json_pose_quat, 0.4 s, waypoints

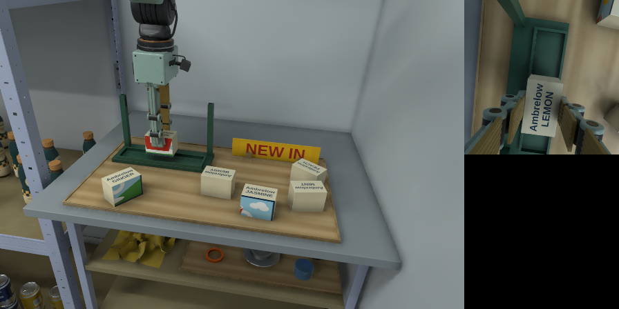R 945 16 102, 1 0 -100, -100 -1 -1, 49. Camera 116 -294 520, 87 11 -48, 15 -99 5
{"arm": {"position": [0.945, 0.016, 0.102], "rotation": [0.003, -0.709, 0.705, -0.002], "gripper": 0.049}}

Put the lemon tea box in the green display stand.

{"arm": {"position": [0.946, 0.016, 0.096], "rotation": [0.003, -0.709, 0.706, 0.000], "gripper": 0.048}}
